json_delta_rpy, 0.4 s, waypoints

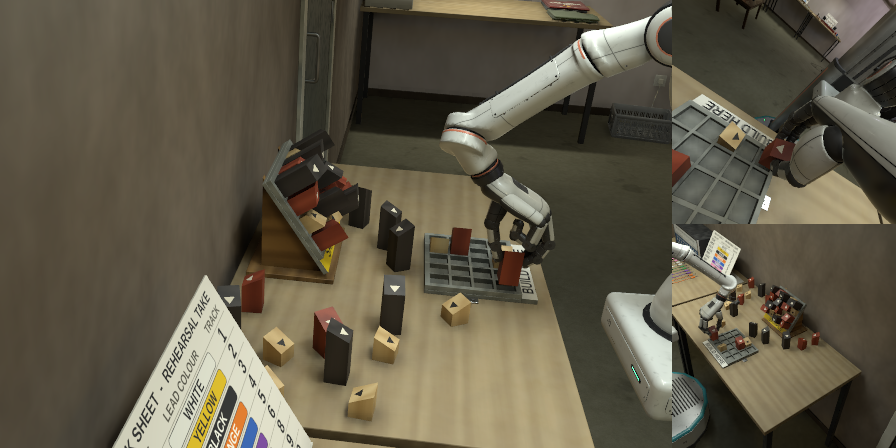R 347 -225 97, 0 -1 -100, -100 6 0, 34, tips 21 39 176, 34 93 178, 9 94 177, -14 60 80, -31 60 72. Base. Camera 698 1163 814, 1 -90 -44, -100 -4 6

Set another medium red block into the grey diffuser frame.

{"arm": {"position": {"x": 0.8, "y": -2.4, "z": -8.4}, "rotation": {"roll": -1.3, "pitch": 0.5, "yaw": -0.4}, "grip": 0.14, "thumb": {"thumb_x": 3.4, "thumb_y": 35.7, "thumb_z": -12.2}, "index": {"index_x": -3.0, "index_y": -19.4, "index_z": -5.9}, "middle": {"middle_x": -0.9, "middle_y": -17.5, "middle_z": -6.9}, "ring": {"ring_x": -0.2, "ring_y": 0.3, "ring_z": -0.2}, "little": {"little_x": 0.9, "little_y": -0.6, "little_z": 0.4}}, "base": {"forward": -0.2, "left": -0.2, "turn_left": 0.0}}
